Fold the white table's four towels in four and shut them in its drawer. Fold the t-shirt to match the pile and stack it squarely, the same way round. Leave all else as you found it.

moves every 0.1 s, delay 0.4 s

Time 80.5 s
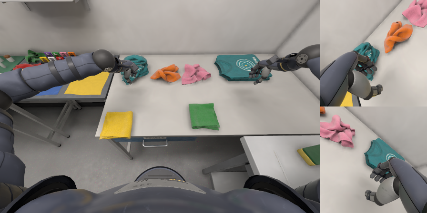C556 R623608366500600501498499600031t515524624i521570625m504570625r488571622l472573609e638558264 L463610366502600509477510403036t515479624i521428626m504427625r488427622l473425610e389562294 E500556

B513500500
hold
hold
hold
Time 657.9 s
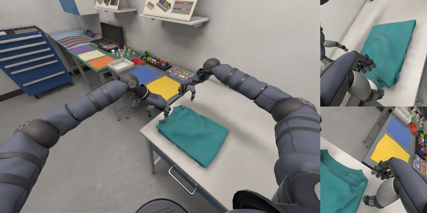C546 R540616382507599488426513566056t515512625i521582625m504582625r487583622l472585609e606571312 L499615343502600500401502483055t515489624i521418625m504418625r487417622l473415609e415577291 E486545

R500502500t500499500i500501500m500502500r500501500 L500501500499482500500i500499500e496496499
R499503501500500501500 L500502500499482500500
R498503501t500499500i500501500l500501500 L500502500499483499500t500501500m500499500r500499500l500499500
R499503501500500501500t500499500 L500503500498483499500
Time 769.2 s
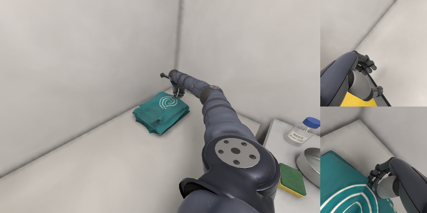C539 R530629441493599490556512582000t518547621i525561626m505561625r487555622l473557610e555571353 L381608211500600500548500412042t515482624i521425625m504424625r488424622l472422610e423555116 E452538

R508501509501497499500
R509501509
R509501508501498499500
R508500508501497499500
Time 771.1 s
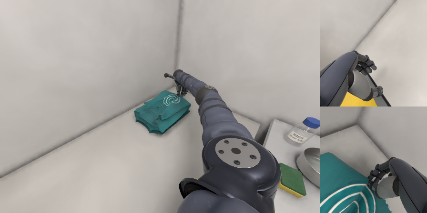C539 R538630449497600493550507586000t518547621i525561626m505561625r487555622l473557610e551571353 L381608211500600500548500412042t515482624i521425625m504424625r488424622l472422610e423555116 E452538

R502503502
R501501501501500500500
hold
hold
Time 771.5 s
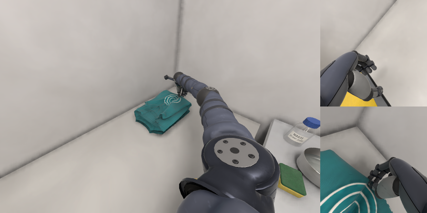C539 R539632451500600499548501588000t518547621i525561626m505561625r487555622l473557610e552573353 L381608211500600500548500412042t515482624i521425625m504424625r488424622l472422610e423555116 E452538

hold
hold
R501500502501499499500t502528483i495477490m500489495
R502500504503499499500t502525485i495479491m500490496
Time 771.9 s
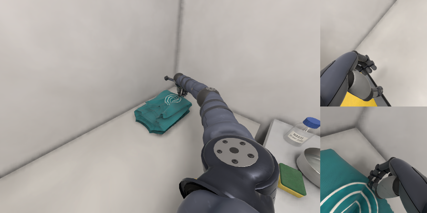C539 R540633451500600500548500588000t518547621i525561626m505561625r487555622l473557610e552573353 L381608211500600500548500412042t515482624i521425625m504424625r488424622l472422610e423555116 E452538

R502499505504499498500t501517491i497483494m500492497r500501500l500501500
R502498505505498497500t500499500i501492498m500498499r500504500l500505500
R501496504505498497500t499486503i501499499m500501500r500506500l500506500
R502496503505498497500t499484504i500501500m500502501r500506500l500506500e508494499
R501495502505498498500t499482503i500505500m500505501r500506500l500506500e510495498
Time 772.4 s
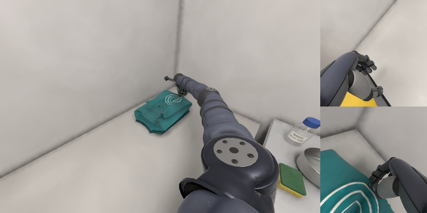C539 R540633453501600503547497588000t516547621i519562625m504560625r487555622l473557610e553573353 L381608211500600500548500412042t515482624i521425625m504424625r488424622l472422610e423555116 E452538

R500494501505498498500t500490501
R499493500505498497500t500494500i500505500m500505500r500505500l500505500
R500493499505498497500t500499500
R500491498505497498500t500497500i500505500m500505500r500505500l500505500
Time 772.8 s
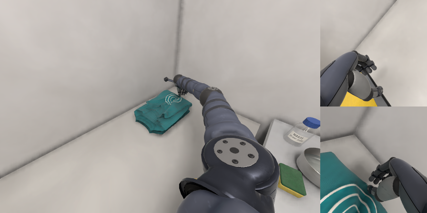C539 R541631455506599511543487589015t515532624i521562625m504562625r487562622l472564610e556572352 L381608211500600500548500412042t515482624i521425625m504424625r488424622l472422610e423555116 E452538

R500488497504497499500
R499485495503496499500t500496500i500504500m500504500r500505500l500505500
R498483494502496499500t500497500i500503500m500503500
R498485495501497499500t500497500i500503500m500503500r500503500l500503500
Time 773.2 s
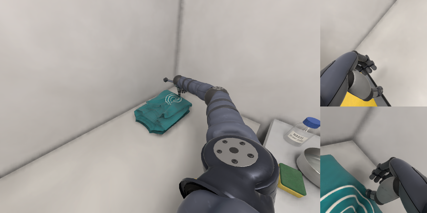C539 R541628455509598518540479589025t515526625i521567625m504566625r487567622l472569610e560571351 L381608211500600500548500412042t515482624i521425625m504424625r488424622l472422610e423555116 E452538

R498489496501498500500
R500494498
R500498499
hold
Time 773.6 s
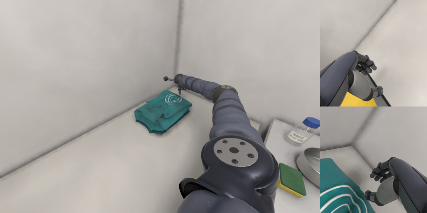C539 R541621453510597523535475590034t515523624i521571625m504571625r487572622l472574610e566569349 L381608211500600500548500412042t515482624i521425625m504424625r488424622l472422610e423555116 E452538

hold
R495492492499500501500t500499500i500501500m500501500r500501500l500501500
R490484484497500502500t500497500i500502500m500503500r500503500l500503500
R485480475496499504500i500502500
R480480469495499505500i500502500
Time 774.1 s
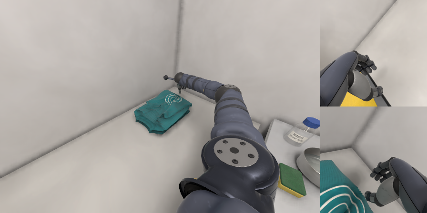C539 R540619452509597524534474591036t515521624i521573625m504573626r487573622l472575610e569567349 L381608211500600500548500412042t515482624i521425625m504424625r488424622l472422610e423555116 E452538

R478486465496498504500
R478494463497497503500t500499500
R478499462497497503500
R478500461498496502500t500499500i500501500m500501500r500501500l500501500
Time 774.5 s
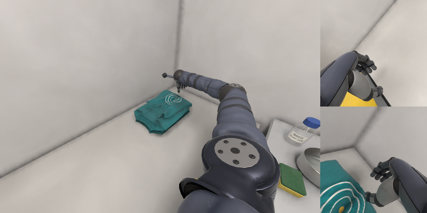C539 R535613443505598520534479592041t515519624i521575625m504575626r487576622l472578610e575564346 L381608211500600500548500412042t515482624i521425625m504424625r488424622l472422610e423555116 E452538

R478500460498496502500
R478499459498496502500t500499500
R478500458498496503500
R478500458498496503500l500501500
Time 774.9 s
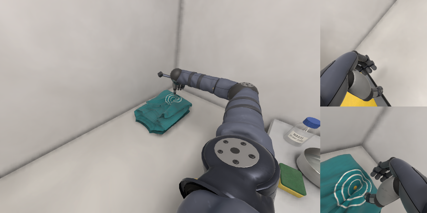C539 R527610429500599517532484594042t515518624i521575625m504576626r487576622l472578610e580562343 L381608211500600500548500412042t515482624i521425625m504424625r488424622l472422610e423555116 E452538

R479500457498497502500
R479500456498497502500t500499500i500501500m500501500r500501500
R478500455498496502500
R478500455497496502500
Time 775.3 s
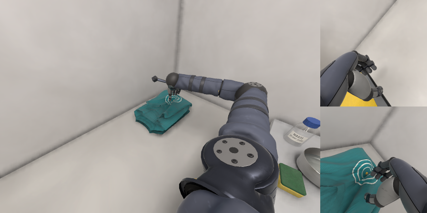C539 R516609409495599515526487596044t515517624i521576625m504576626r487577622l472579610e585560340 L381608211500600500548500412042t515482624i521425625m504424625r488424622l472422610e423555116 E452538

R478501453497496503500
R479501454498496503500
R484500463
R489500475499498501500
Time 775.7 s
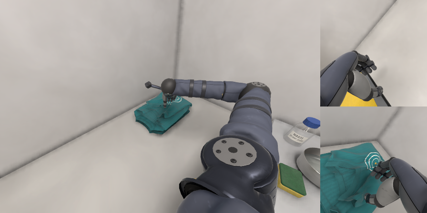C539 R508609392492599513522489597045t514517624i521577625m504577626r487577622l472579610e585560340 L381608211500600500548500412042t515482624i521425625m504424625r488424622l472422610e423555116 E452538

R494501487
R498501496
hold
hold
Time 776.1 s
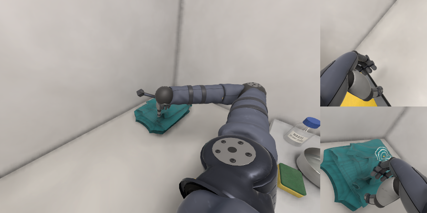C539 R500609373488599510518492598046t514517624i521577625m504577626r487578622l472579610e583562342 L381608211500600500548500412042t515482624i521425625m504424625r488424622l472422610e423555116 E452538

hold
R499500501 B499500500
R498500502 B497500500
R496500503 B495500500
R495499504 B494500500
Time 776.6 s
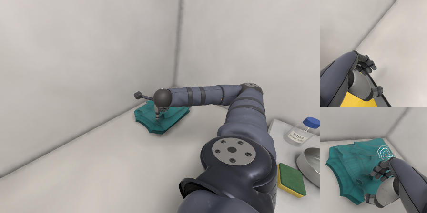C539 R499609369488599510516493598046t514517624i521577625m504577626r487578622l472579610e581562342 L381608211500600500548500412042t515482624i521425625m504424625r488424622l472422610e423555116 E452538

R494499505 B492500500
R493500507 B490500500
R492500508 B489500500
R491499508 B488500500
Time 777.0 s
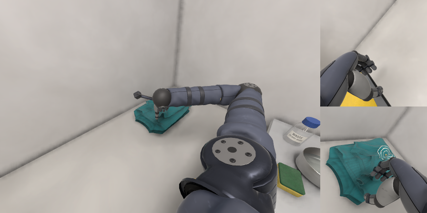C539 R498609370488599509516493598046t514517624i521577625m504577626r487578622l472579610e581563343 L381608211500600500548500412042t515482624i521425625m504424625r488424622l472422610e423555116 E452538

R490499509500500500500 B486500500
R489500509 B485500500
R489500510 B485500500
R489500511 B484500500
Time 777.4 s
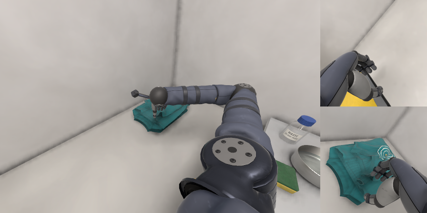C539 R494609373488599509516493598046t514517624i521577625m504577626r487578622l472579610e577564345 L381608211500600500548500412042t515482624i521425625m504424625r488424622l472422610e423555116 E452538

R488500511 B484500500
R488500510 B484500500
R488500510 B484500500
R489500510 B485500500
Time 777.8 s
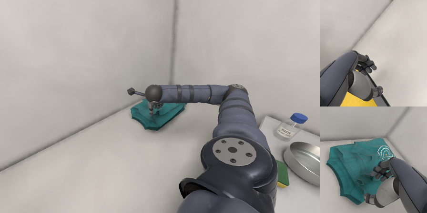C539 R489609378488599509516493598046t514517624i521577625m504577626r487578622l472579610e572567347 L381608211500600500548500412042t515482624i521425625m504424625r488424622l472422610e423555115 E452538

R490500510 B486500500
R490500509 B486500500
R490500508 B487500501
R492499507 B489500501
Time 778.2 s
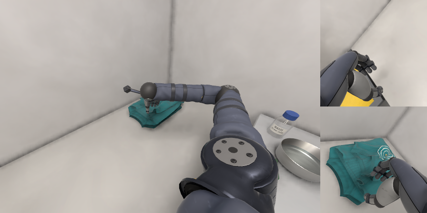C539 R484609382488599509516493598046t514517624i521577625m504577626r487578622l472579610e567568349 L381608211500600500548500412042t515482624i521425625m504424625r488424622l472422610e423555116 E452538

R492500507 B490500500
R493500506 B492500500
R495500504 B493500500
R497500503 B495500500
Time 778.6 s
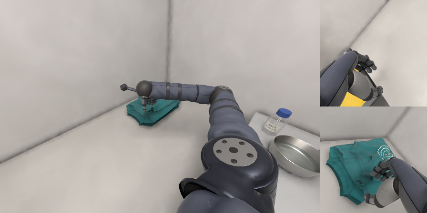C539 R480609385488599509516493598046t514517624i521577625m504577626r487578622l472579610e562570351 L381608211500600500548500412042t515482624i521425625m504424625r488424622l472422610e423555116 E452538

R498500502
hold
R499501500 B500500499
L500500502 B500500497
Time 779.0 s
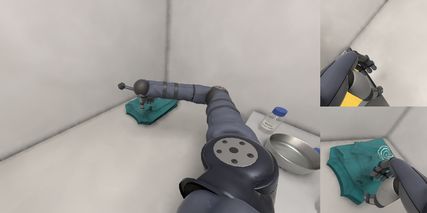C539 R477609388488599509516493598046t514517624i521577625m504577626r487578622l472579610e559571352 L381608211500600500548500412042t515482624i521425625m504424625r488424622l472422610e423555116 E452538

R499500499 L500500503500501500500 B500500495
R497499499 L500500504 B500500492
R495500499500499500500 L500500504500501500500 B500500490
R493500499500498500500 L500500504 B500500489
